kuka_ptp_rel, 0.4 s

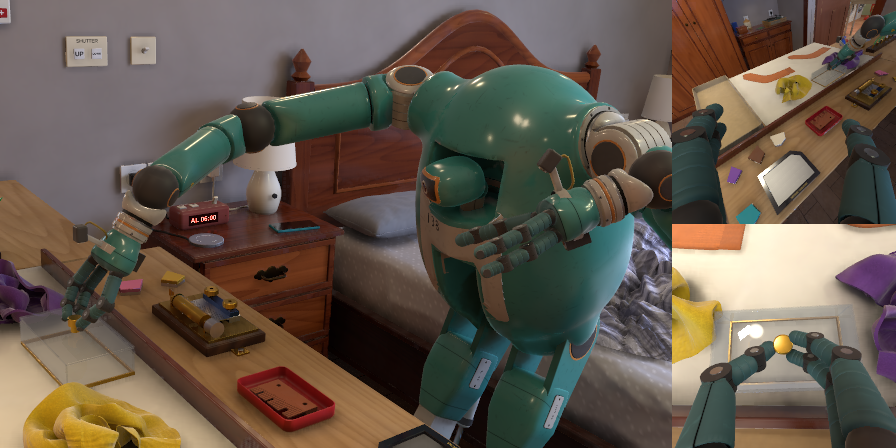R joints 84 43 -70 59 -119 52 -49, 744 -216 74, 57 2 -82, 3 -100 -1, 12, tips 0 -17 145, 12 13 147, -12 10 145. L joints 12 58 34 134 -97 66 -102, 445 309 307, 76 -50 -41, -61 -78 -17, 126, tips 0 75 145, 12 -74 147, -12 -74 147. Torso joints 454. Base. Camera 1176 919 630, -61 -73 -31, -78 62 7

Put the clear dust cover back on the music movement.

R: PTP_REL {A1 2.34, A2 2.37, A3 0.82, A4 3.27, A5 1.40, A6 3.53, A7 0.18}
R: GRIP(0.3)
R: SET_thumb({thumb_x 0.0, thumb_y -4.1, thumb_z 3.4})
R: SET_index({index_x 0.0, index_y 2.9, index_z 2.0})
R: SET_middle({middle_x 0.0, middle_y 3.2, middle_z 2.6})
L: PTP_REL {A1 -0.10, A2 -0.06, A3 0.05, A4 0.05, A5 0.01, A6 0.01, A7 -0.04}
